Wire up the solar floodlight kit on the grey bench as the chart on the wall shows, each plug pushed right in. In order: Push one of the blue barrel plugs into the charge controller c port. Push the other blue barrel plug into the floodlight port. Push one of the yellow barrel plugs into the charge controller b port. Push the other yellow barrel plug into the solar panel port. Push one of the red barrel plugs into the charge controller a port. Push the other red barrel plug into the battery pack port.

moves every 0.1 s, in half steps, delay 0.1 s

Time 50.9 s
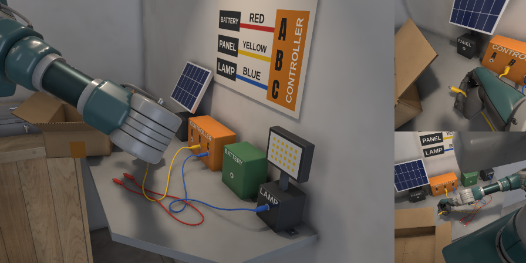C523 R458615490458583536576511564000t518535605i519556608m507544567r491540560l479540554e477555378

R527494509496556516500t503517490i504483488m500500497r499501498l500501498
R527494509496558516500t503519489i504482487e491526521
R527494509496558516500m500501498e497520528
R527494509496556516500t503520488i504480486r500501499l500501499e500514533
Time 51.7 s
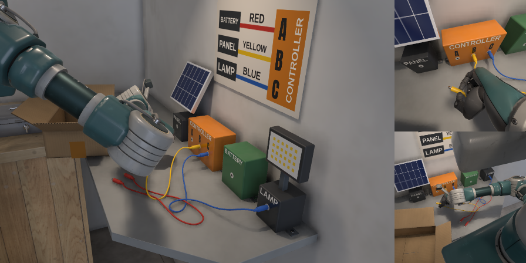C523 R472612495480578559593534485000t518535606i519556608m507545563r490542556l478542551e474564391

R516496529496556516500t503519489i504482487
R509500543494556516500t503517490i504483488
R502502557494556518500e495500602
R499502566496556517500t503520488i504481486e506472610
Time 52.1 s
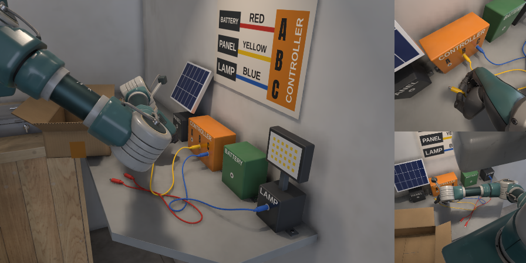C523 R477612502496579562573544448000t517535606i519555608m507545563r490543556l478542551e472568409

R498504571496556516500t503518490i504483488e505458614
R496504573496554516500t503520488i504481486e495454615
R491508579497544513500t504520487i505480485e481460610
R487512578496532509500
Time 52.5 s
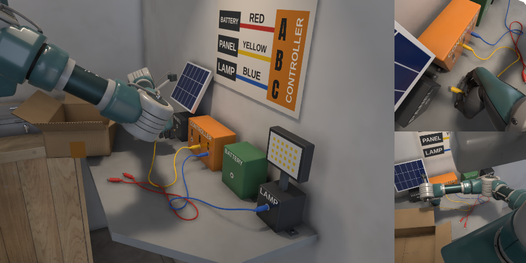C523 R477613518511581558541549423000t517535606i519556608m507545563r490543556l478542551e471559433

R485512564497516505500
R487510545e476488550
R493506520502500500500e491490523
R497500505t503517490i504483488m500500499
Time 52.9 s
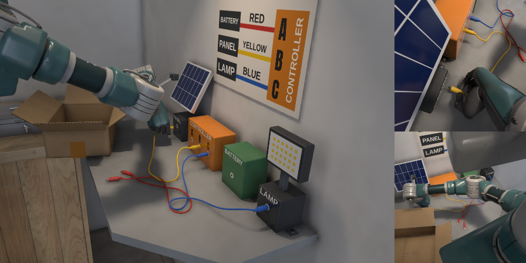C523 R475616530515582555531549418000t518535606i519556608m507545563r490543556l478542551e465556445

Rt503512494i503487492m500501498r499501499l500501499
Rt502509496i502490494m500501499
hold
Rl500499500
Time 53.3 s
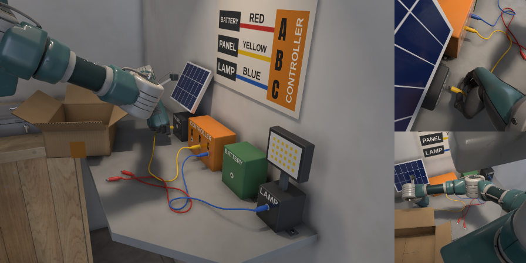C523 R475616530515582555531549419001t518535606i519555608m507546561r489544555l478543550e465556445

hold
hold
R498496500m500499501r500499501l501500501
R500494502e504486507
R501494504e506480509
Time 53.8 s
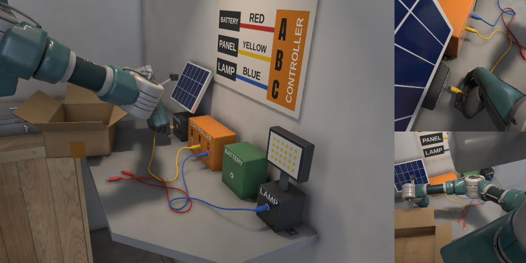C523 R475616531515582555531549419000t518535606i519555608m507545562r489543556l478542551e466555445

R503498503e504484509
R503500503
R505498503
R504498501
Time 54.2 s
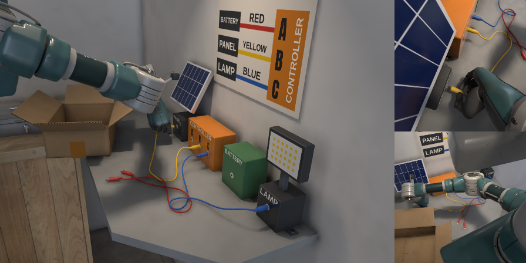C523 R476615531515582555531549419000t518535606i519555608m507545562r489543556l478542551e466553446

R504498501
R504500501
Rt503511495i503489493
R502500501t503513493i503487491
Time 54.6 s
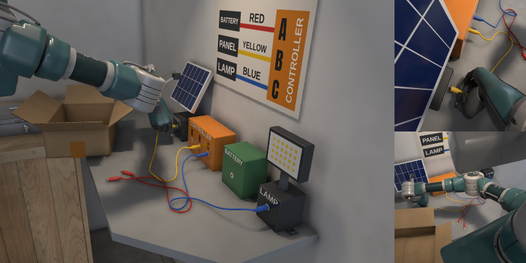C523 R477615532515582556531549419000t517535606i519555608m507545562r489543556l478542551e466553446

Rt503515492i503485490
Rt504517490i504484488
R502500500t504519489i504482487
Rt504521488i505480485
